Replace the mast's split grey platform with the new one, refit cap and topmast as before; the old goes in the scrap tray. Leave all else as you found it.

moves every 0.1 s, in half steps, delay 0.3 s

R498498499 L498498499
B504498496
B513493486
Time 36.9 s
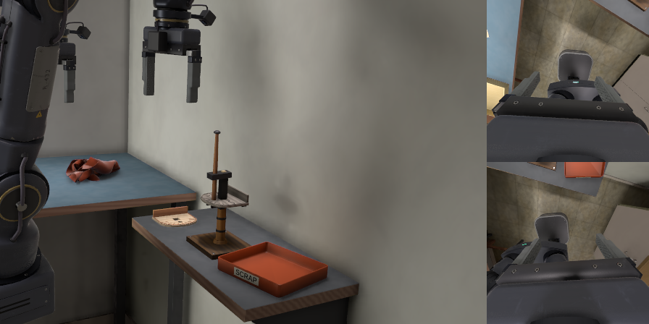C512 R468531530500600500577500436110e430484463 L392543591500600500577500436110e317483568

B526486472
B538478460
B546473451
B550470445
B550470444
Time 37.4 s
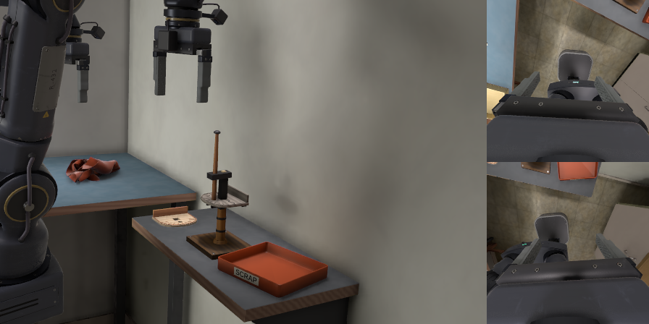C512 R476530527500600500573500431110e434484462 L404542592500600500573500432110e326483572

B549471446
B544474452
B535480462
B524486474
B510494488
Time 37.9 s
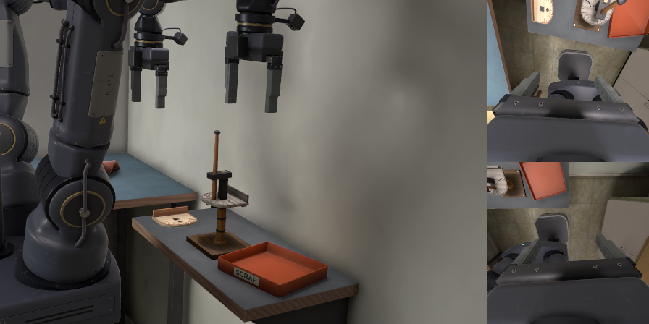C512 R509531513500600500558500418110e453484457 L451543590500600500558500419110e369483586

hold
hold
hold
L504502501
hold
